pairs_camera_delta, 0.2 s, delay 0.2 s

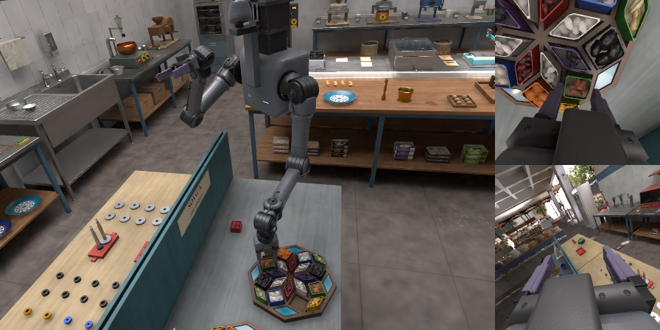R -300 -337 1223, -58 55 -60, -75 -5 66, 94. L 82 391 1351, 8 83 54, -99 15 -8, 55. Base. Camera 1143, -8 -83 -55

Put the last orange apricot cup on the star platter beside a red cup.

R: position x=+0 y=+0 z=+0 | L: position x=+0 y=-36 z=+42 rotation rx=+0.5 ry=+0.5 rz=+0.4 grip=+10 | base forward=+0 left=+0 turn_left=+0.0
